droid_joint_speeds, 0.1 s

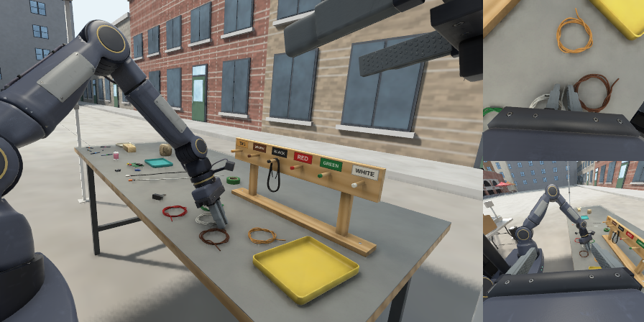R joints 55 14 50 93 44 93 76, 389 -163 1199, -11 97 -24, 99 11 -1, 110. L joints 22 41 4 96 7 27 -77, 535 267 816, 29 -34 -90, -76 -65 1, 13. Torso joints 488. Camera 186 -308 1152, 56 80 -22, 82 -57 5

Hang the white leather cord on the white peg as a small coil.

[0.00, 0.00, 0.00, 0.00, 0.00, 0.00, 0.00, 0.00, 0.00, 0.00, 0.00, 0.00, 0.00, 0.00, 0.00, 0.90, 0.000]
